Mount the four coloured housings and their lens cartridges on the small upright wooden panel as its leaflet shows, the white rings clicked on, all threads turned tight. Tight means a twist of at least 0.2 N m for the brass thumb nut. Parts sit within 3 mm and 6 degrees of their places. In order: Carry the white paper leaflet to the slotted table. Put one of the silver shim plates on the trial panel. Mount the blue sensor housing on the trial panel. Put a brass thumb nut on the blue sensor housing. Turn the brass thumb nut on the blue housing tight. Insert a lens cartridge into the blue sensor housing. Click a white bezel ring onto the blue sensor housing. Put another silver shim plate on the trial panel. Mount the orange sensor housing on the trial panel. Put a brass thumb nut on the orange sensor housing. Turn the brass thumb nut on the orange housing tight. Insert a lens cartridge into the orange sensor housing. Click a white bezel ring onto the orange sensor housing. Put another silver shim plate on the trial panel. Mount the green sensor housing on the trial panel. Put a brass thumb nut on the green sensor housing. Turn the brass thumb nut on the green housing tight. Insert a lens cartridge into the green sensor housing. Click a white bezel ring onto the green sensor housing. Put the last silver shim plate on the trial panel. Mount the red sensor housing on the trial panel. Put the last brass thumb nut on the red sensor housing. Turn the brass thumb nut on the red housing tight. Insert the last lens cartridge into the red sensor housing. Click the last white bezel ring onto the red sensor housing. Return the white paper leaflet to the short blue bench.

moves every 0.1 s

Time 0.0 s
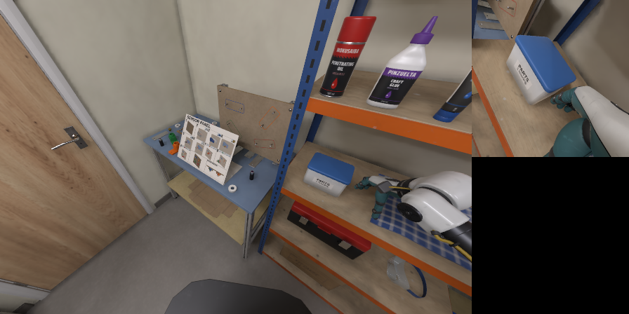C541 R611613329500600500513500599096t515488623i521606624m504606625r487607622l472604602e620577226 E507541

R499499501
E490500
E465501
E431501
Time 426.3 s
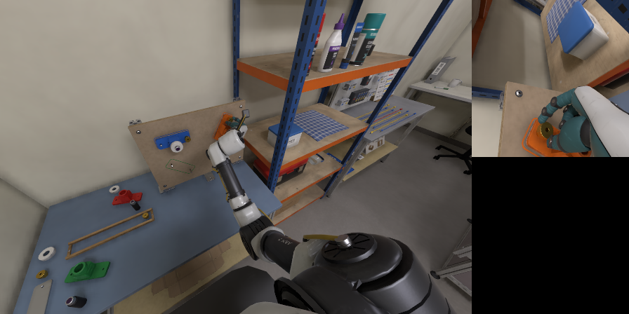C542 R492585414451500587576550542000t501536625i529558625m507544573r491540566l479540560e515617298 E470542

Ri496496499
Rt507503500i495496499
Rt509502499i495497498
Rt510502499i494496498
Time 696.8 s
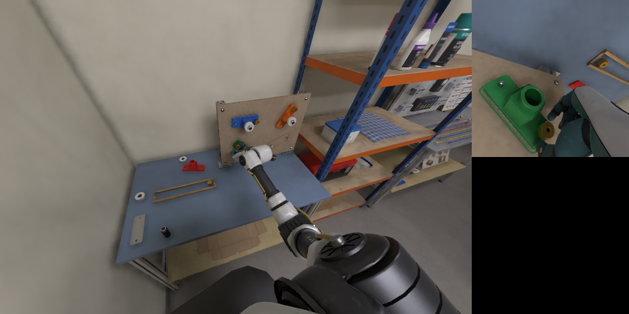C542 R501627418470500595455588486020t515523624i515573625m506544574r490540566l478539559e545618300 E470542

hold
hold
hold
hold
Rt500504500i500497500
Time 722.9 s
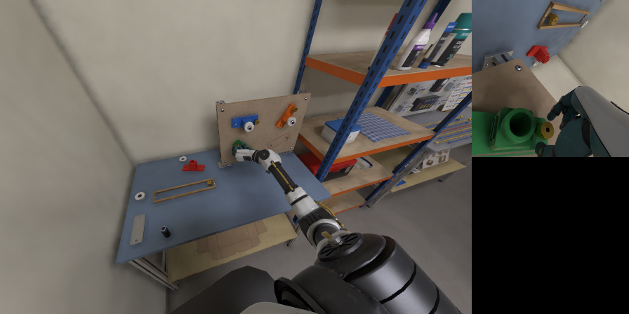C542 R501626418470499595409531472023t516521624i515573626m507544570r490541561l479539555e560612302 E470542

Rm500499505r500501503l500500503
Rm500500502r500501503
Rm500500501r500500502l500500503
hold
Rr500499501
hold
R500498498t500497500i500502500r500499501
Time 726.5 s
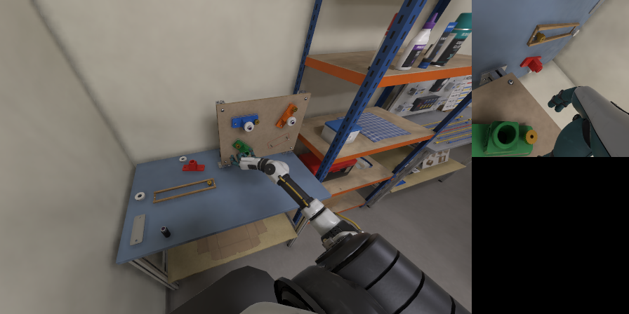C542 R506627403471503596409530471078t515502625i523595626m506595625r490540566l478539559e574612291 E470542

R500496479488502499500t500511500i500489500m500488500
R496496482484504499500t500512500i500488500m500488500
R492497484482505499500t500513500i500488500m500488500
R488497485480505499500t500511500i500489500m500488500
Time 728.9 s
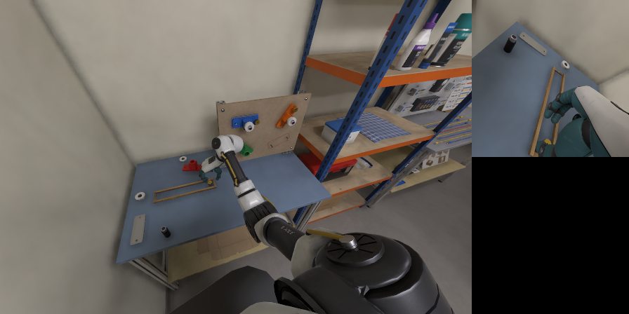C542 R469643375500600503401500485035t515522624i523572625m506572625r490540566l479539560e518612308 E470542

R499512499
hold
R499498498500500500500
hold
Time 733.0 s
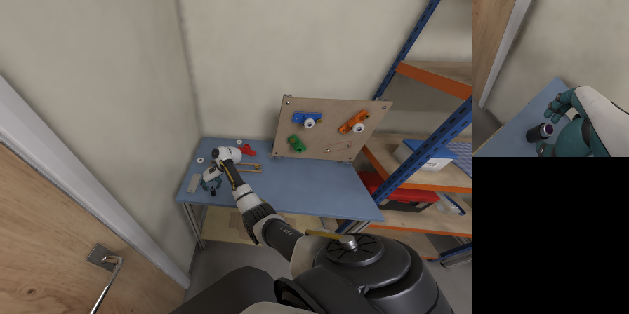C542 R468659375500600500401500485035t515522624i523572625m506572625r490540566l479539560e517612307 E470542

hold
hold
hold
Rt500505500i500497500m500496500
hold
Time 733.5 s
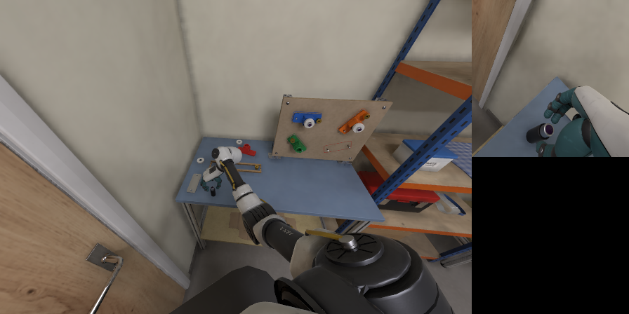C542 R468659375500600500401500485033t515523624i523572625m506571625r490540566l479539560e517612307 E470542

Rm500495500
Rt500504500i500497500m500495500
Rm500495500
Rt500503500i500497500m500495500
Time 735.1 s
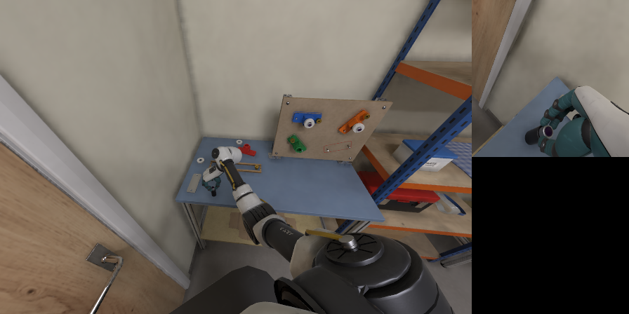C542 R468659375500600500401500485013t515530624i524557626m506560625r490540566l479539559e517612307 E470542

Ri499495498r500500497
Rt501511497i499494498m500495498r500500497l501501497
Rt502512497i499492498m500494498r500500497
Rr500500497l500500498
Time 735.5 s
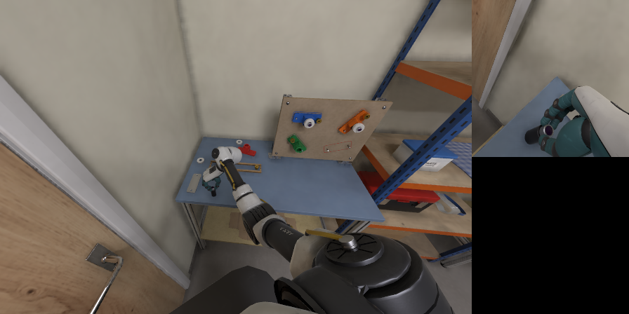C542 R468659375500600500401500485012t515532624i524557625m506560625r490540562l479540556e517612307 E470542

Rt502513496r500500497l500500498
Ri498493497l500500498
Rr500501497l500501498
hold
hold
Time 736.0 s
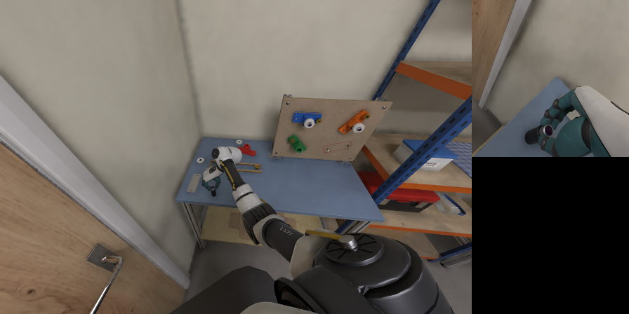C542 R468659375500600500401500485011t515532624i524557625m506560625r490541558l479541553e517612307 E470542

Rm499494497r499501499l500501498
hold
hold
Rr500501499
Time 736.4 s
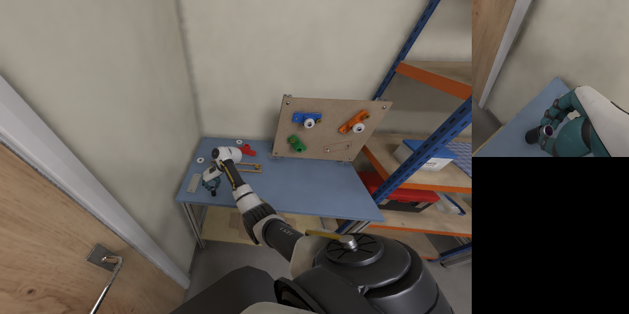C542 R468659375500600500401500485011t515532624i523557625m506559625r490542556l478542551e517612307 E470542

hold
hold
R500484499
R501471499501500500500
R506471501507499499500
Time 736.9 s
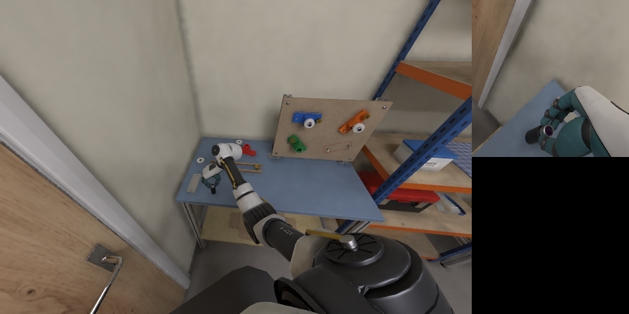C542 R468652375500600501401500485011t515532624i523557625m506559625r490542556l478542551e517612307 E470542

R512484501513497498500
R519494501517496496500
R525497502519496495500
R531499501519497493500i499492497r500501500
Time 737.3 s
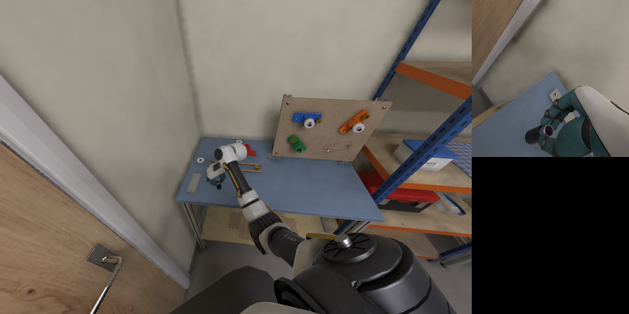C542 R477650377504597524402509482011t515532624i523557625m506559625r490542556l478542551e522617302 E470542

R536500500519496492500
R541501499519496490500t501515495i498491497m500493497
R544501498518496489500t502517494m500492496
R546501497517496487500t502518494i498490496m500491496
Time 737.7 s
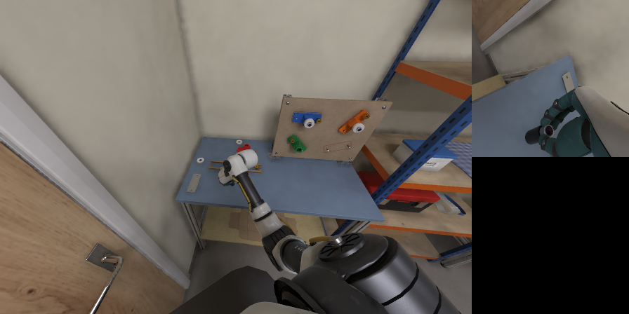C542 R493650378515587547405526481011t515532624i524557625m506559625r490543556l478542551e532623293 E470542

R547501497515495486500
R548501497514495485500
R549500497512495484500
R548499496511495482500
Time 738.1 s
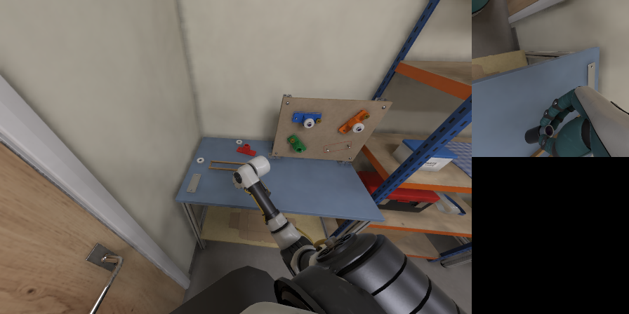C542 R512651378527573563414548481010t515532624i524556625m506559625r490543556l478542551e545625286 E470542

R548499497510494482500
R547500497509494481500
R547499497508494481500
R545498497507494481500t502516495i498492497m500492497
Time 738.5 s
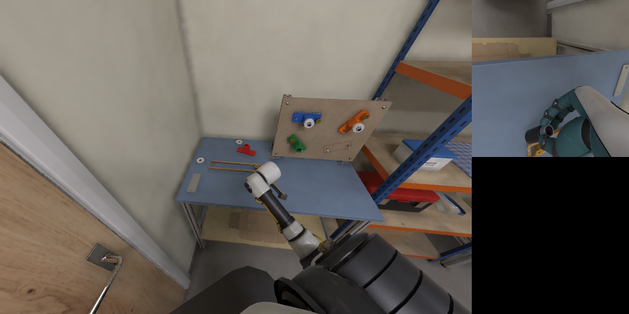C542 R531650377537556574431570482010t515532624i524556625m506559625r490543556l478542551e558624280 E470542

R544498497505493480500t502514496i498493498m500493497
R543498498504493480500t501512496i498494498m500494497
R542498498504493480500
R541497498503493480500
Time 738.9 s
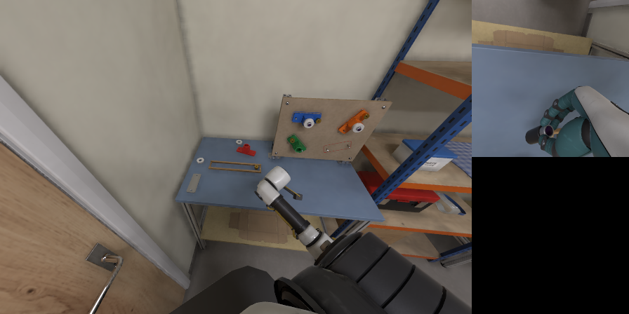C542 R549649377543541580453586481011t515532624i524556625m506560624r490543556l478542551e570620277 E470542

R540497498502493480500
R538496499501493480500m500494498
R537496499501493480500
R535496500501492480500
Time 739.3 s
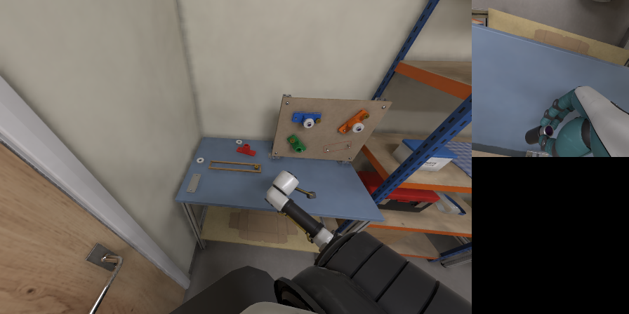C542 R564648377544528585480596479011t515532624i524556625m506560625r490543556l478542551e580615275 E470542

R534496500500492480500
R533495501499492480500
R531494501499493480500
R529494502499492480500
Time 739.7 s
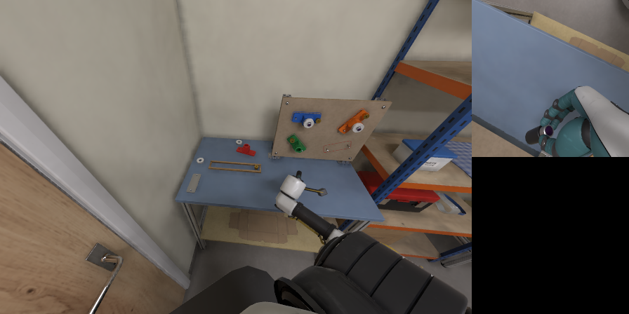C542 R577646377540518590508597477011t515532624i524556625m506560625r490543556l478542551e588609273 E470542

R528494502498492481500
R526493504498492481500
R524492505498492481500
R521492506498491481500
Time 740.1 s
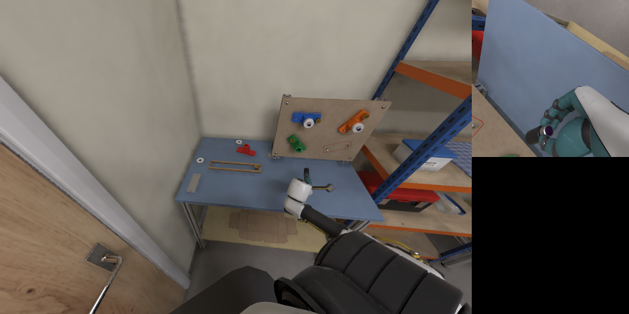C542 R587644379533511594535591477011t515532624i524556625m506560625r490543556l478542551e593604273 E470542

R518491507498491481500
R514491510499490481500
R508489513499490481500
R496488518500489483500
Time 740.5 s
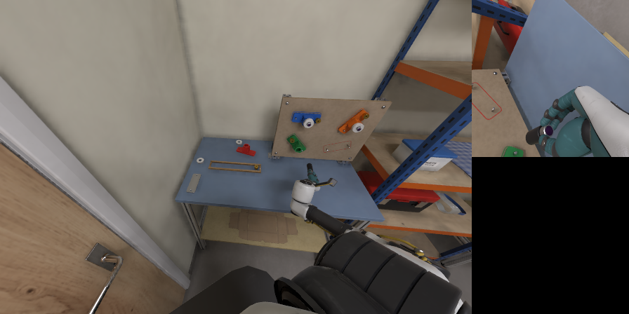C542 R591641383524506597557580481011t515532624i524556625m506560625r490543556l478542551e595602274 E470542

R484486524502488485500t502513497m500493497
R479488531503490490500
R480491533503494494500t503514496
R487495523502497498500t503516495i498492497m499492497
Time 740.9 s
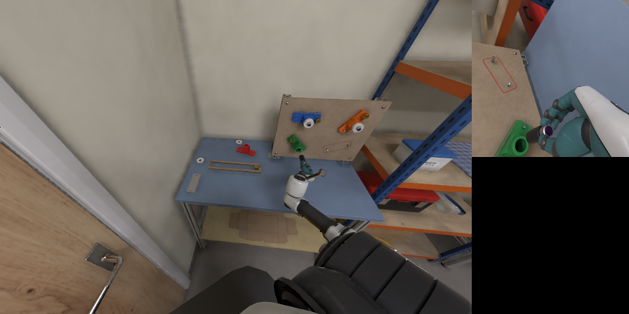C542 R585637394512501599570571491011t515532624i524557625m506560625r490543556l478542551e586609277 E470542

Rt503518494i498491497m499491496
R499499500t502519493i498491496
Rt501512496i498493497m500494497
R499498499
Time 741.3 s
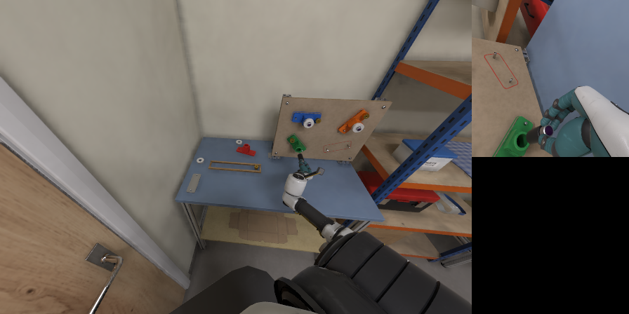C542 R584636397511500599570571492011t516532624i523557625m505559624r490543556l478542551e584611279 E470542

hold
Rt501513496
hold
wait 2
R500498509501500500500
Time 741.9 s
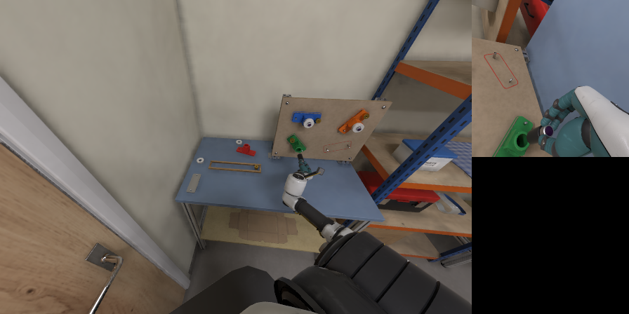C542 R584636397511500599570571492011t515532624i523557625m505559624r490543556l478542551e584611279 E470542

R501498518502500500500
R501498524502501499500
R501499523502501499500t501514496
R500498515i499493498
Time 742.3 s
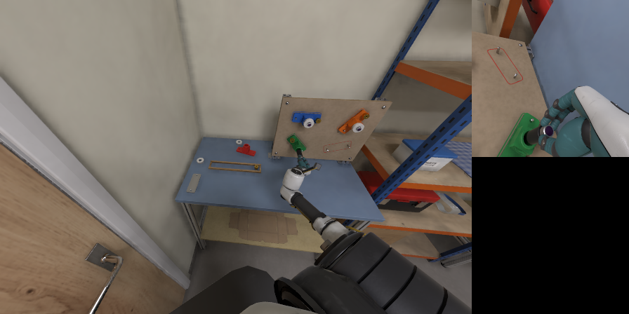C542 R585636404512497599571570493011t515532624i523557625m505559624r490543556l478542551e578613284 E470542

Rt501516495i499492497m500493497
Rt501514496i499493498m500494498
R500498498t501512497
Rt501512496
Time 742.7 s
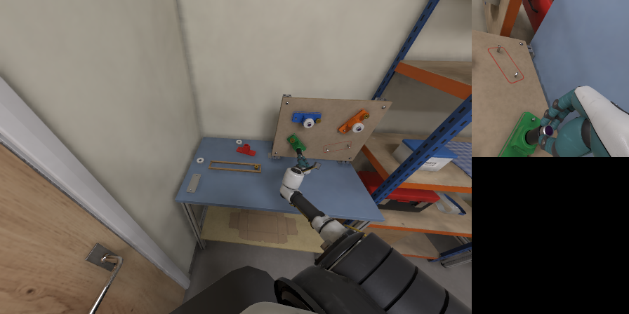C542 R585636406512497599571570494011t515532624i524557626m506560625r490543556l478542551e577613285 E470542

hold
hold
hold
hold
R499498501
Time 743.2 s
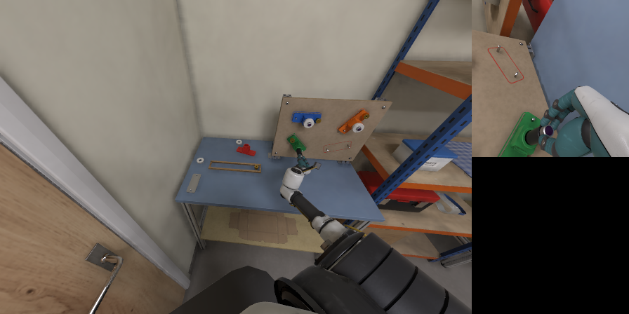C542 R585636406512497599571570494011t515532624i524557626m506559625r490543556l478542551e577613285 E470542

R500498502
R500498503
R500499503
R499498504
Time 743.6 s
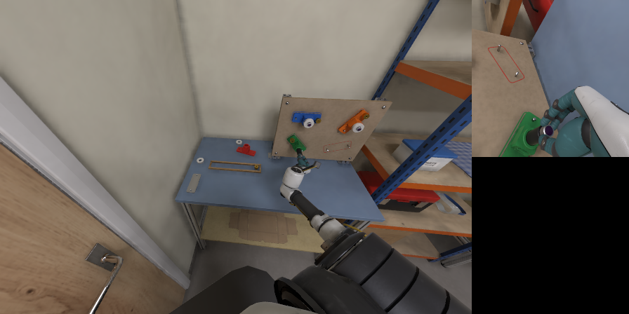C542 R585636407512497599571570494011t515532624i524557626m506559625r490543556l478542551e576613286 E470542

R499498505
R499498506
R500498506
R500498505
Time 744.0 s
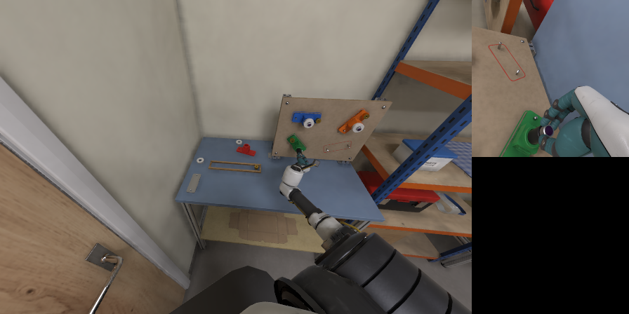C542 R585636410512497599571570494011t515532624i524557626m506559625r490543556l478542551e574613288 E470542

R500498505
R500499505
R500498506
R500498506
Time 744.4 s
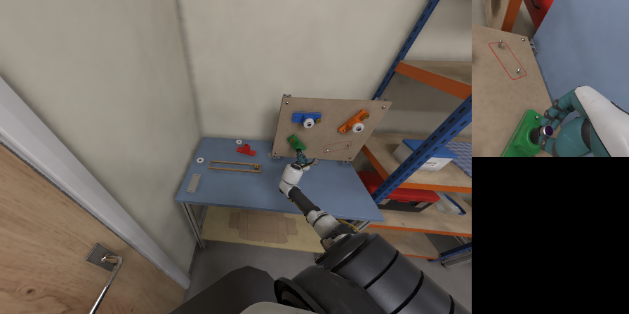C542 R586636412512497599571570494011t515532624i524557626m506559625r490543556l478542551e573613290 E470542

R499498506
R500499505
R500498505
R500498505
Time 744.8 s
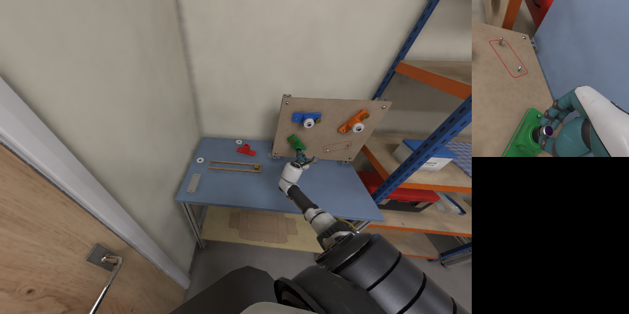C542 R586636415512497599571570494011t515532624i524557626m506559625r490543556l478542551e571613292 E470542

R500498505
R500497506
R500498506
R500498506
